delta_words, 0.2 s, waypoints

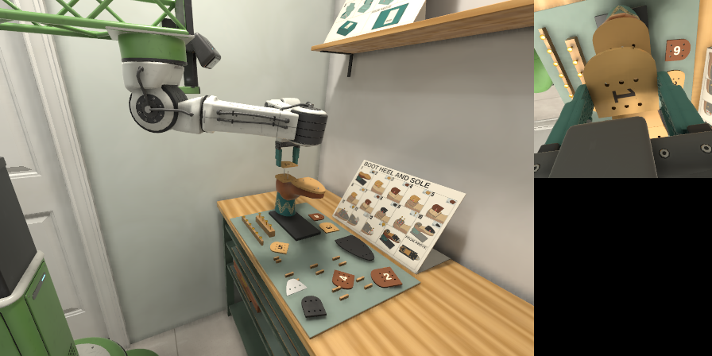R 91 294 995, 0 100 -1, 90 1 43, 71. Base. Camera 1365, 1 35 94, 100 -2 0

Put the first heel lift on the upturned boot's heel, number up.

R left 3 down 11 away 13 tipaway 0 close 10 B500500500
